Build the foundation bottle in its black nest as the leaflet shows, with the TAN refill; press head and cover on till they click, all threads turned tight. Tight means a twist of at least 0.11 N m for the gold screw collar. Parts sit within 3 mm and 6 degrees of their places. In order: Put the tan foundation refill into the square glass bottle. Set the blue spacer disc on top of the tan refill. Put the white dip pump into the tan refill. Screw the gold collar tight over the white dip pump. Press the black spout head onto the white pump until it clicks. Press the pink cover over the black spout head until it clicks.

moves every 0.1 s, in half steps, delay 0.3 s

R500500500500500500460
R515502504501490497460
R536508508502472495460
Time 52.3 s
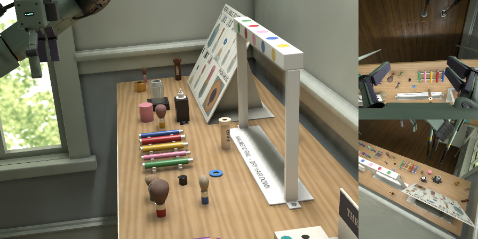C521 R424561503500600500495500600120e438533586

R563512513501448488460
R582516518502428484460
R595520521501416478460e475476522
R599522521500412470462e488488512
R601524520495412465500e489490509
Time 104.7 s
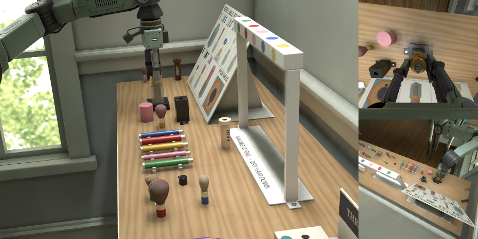C521 R475601615500600500480500598038e390555643

R500500500500502500510
R500500500500502500509
hold
hold
R500498500
R500480500
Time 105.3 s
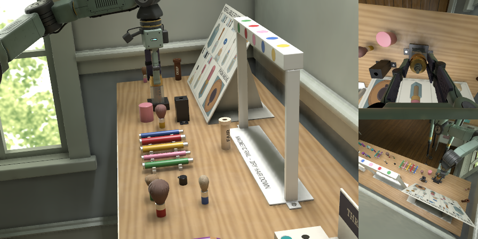C521 R474601615500600500481500598045e390555643

R500460500
R502444499
R503440497500498500495
R503450477500488500500
R505464452500476500500
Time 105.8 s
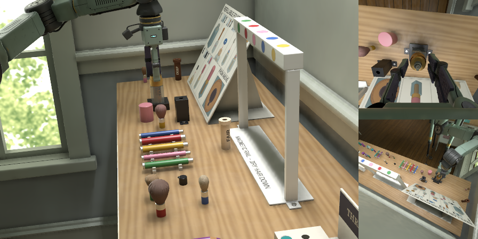C521 R474597615500600500482500598047e390553643

R511480421501460502500
R514492399501446502500
R515502386500438500500
R515506386500440500500
R516508383500438500500e548464456
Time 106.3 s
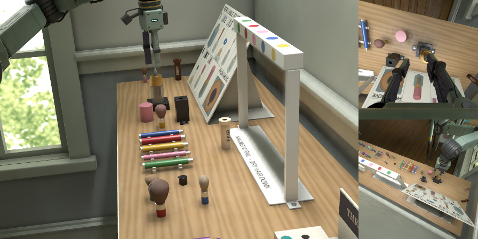C521 R476586607500600500466500594042e394546639

R517510381499438498500e553470452
R516510383499438498500e562498457
R515510386497440499500e565504454
R515512386498438501500e569508447
R514512384500438500500e568510441
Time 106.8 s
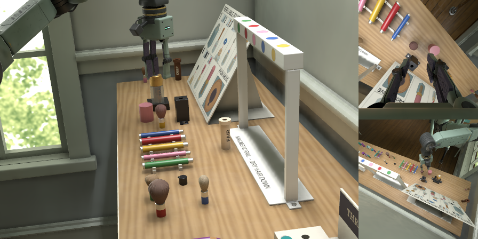C521 R480587577500600501422499563042e407538628

R517512385499438498500e563502435
R516512383499438498500e564506428
R516510383499438498500e561512427
R514510384499438498500e556508420
R516512383500438500500e547496413
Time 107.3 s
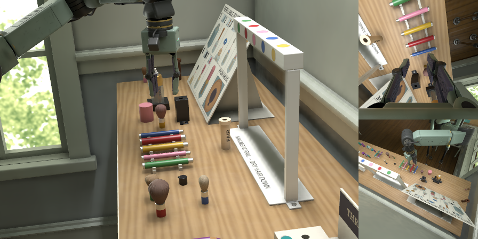C521 R484590547499600500401499514042e425539614

R517514385500438500500e542496409
R516518388499438498500e545520410
R515526391499438498500e540528412
R514542395497440499500
R512554405499442498500
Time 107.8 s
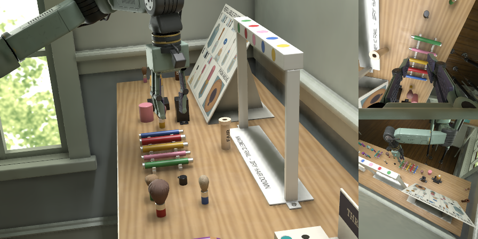C521 R488593517499600501408499460042e439540592

R508568431499450498500
R507572457499462498500
R504558485499480498500
R503538497
R500518500
